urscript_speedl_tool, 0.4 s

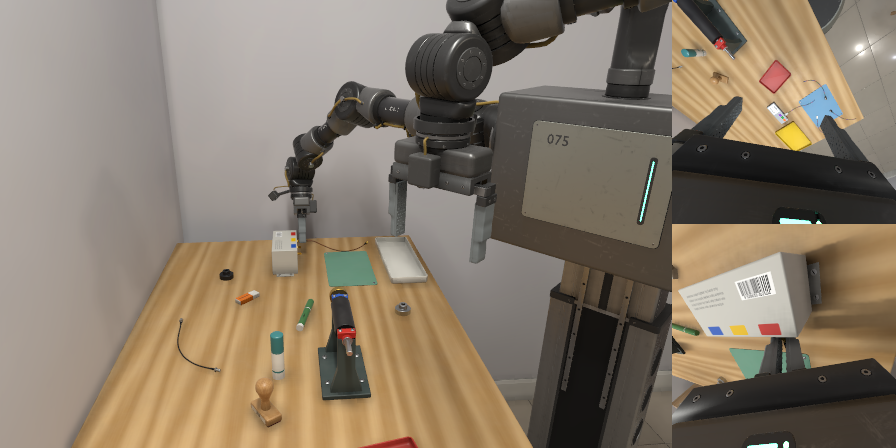R -100 581 1396, 3 92 -39, -8 39 92, 7. L 126 248 599, 0 100 0, 71 0 -71, 110. Base. Camera 635, 0 36 93, 100 0 0

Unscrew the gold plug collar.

speedl(in_tool([-0.003, -0.004, 0.002, -0.83, 0.01, 0.01]), a=5) # right
rq_move(244) # right
speedl(in_tool([0.000, 0.000, 0.000, 0.00, 0.00, 0.00]), a=5) # left
rq_move(0) # left
set_base([0.000, 0.000, 0.000])
